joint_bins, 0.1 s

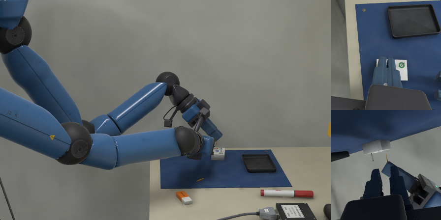R joints -42 48 38 59 -35 118, 590 393 65, 26 90 -36, -95 30 6, 16. L joints 37 24 95 30 -84 -40, 616 481 65, 70 -10 -71, -16 -99 -2, 1. Torso joints 618. Camera 656 -1156 626, -12 95 -28, 99 12 -1

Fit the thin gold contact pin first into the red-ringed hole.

128 128 128 128 128 128 44 128 127 128 128 129 127 0 128
